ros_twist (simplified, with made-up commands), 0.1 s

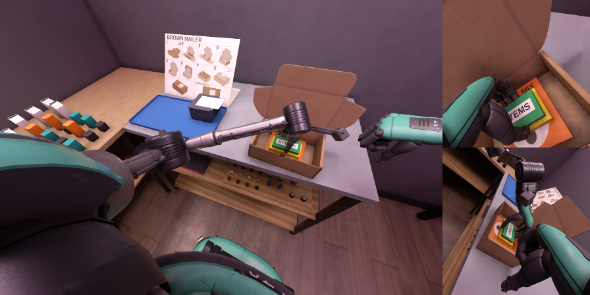R 503 -184 945, 14 18 -97, 11 98 19, 16, tips 12 2 126, 20 32 79, 6 34 78, -9 31 73, -19 32 68. L 545 -11 850, 1 0 -100, -100 2 -1, 51, tips 16 -12 124, 21 -78 125, 4 -78 125, -12 -78 121, -27 -74 109. Base. Head 26 45. Camera 129 36 1283, 54 31 -78, 44 -90 -6

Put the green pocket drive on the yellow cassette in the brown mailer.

right_twist: {linear: {x: 0.000, y: 0.000, z: 0.000}, angular: {x: 0.00, y: 0.00, z: 0.00}}
right_gripper: {position: 0.016}
right_thumb: {thumb_x: 0.000, thumb_y: 0.000, thumb_z: 0.000}
right_index: {index_x: 0.000, index_y: 0.000, index_z: 0.000}
right_middle: {middle_x: 0.000, middle_y: 0.000, middle_z: 0.000}
right_ring: {ring_x: 0.000, ring_y: 0.000, ring_z: 0.000}
right_little: {little_x: 0.000, little_y: 0.000, little_z: 0.000}
left_twist: {linear: {x: 0.000, y: 0.000, z: 0.000}, angular: {x: 0.00, y: 0.00, z: 0.00}}
left_gripper: {position: 0.055}
left_thumb: {thumb_x: 0.000, thumb_y: 0.012, thumb_z: 0.001}
left_index: {index_x: -0.007, index_y: -0.020, index_z: 0.001}
left_middle: {middle_x: 0.000, middle_y: -0.014, middle_z: 0.001}
left_ring: {ring_x: 0.000, ring_y: 0.000, ring_z: 0.000}
left_little: {little_x: 0.000, little_y: -0.016, little_z: 0.000}
cmd_vel: {linear: {x: 0.000, y: 0.000}, angular: {z: 0.00}}
head: {pan: 0.00, tilt: 0.00}
